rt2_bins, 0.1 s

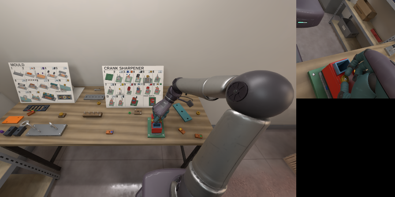R 388 87 869, -4 8 -100, -62 78 9, 5, tips 17 32 106, 18 61 108, 6 44 69, -10 40 61, -21 40 55. Base. Head 0 45. Camera 23 154 1417, 71 0 -71, 0 -100 0

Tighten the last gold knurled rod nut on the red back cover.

0 128 128 128 128 128 118 255 128 128 128 128 128 128 128 128 128 128 128 128 128 128 128 128 128 128 128 128
